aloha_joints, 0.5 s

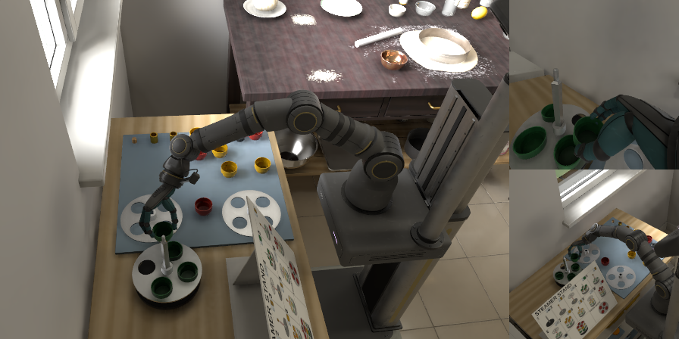R joints 11 54 8 66 51 47 -43, 642 83 122, -17 55 -82, 96 27 -2, 46, tips 13 10 104, 18 68 105, 3 69 105. Torso joints 561. Base. Camera 588 807 1095, -16 -68 -72, -99 15 8
[0.196, 0.937, 0.141, 1.145, 0.891, 0.819, -0.751, 0.57, 0.013, 0.010, 0.104, 0.018, 0.068, 0.105, 0.003, 0.069, 0.105, 0.561, 0.000, 0.000, 0.000]

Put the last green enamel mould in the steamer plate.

[0.099, 1.174, 0.097, 0.771, 0.832, 0.868, -0.594, 0.38, 0.012, 0.024, 0.103, 0.017, 0.059, 0.105, 0.003, 0.064, 0.104, 0.561, 0.000, 0.000, 0.000]
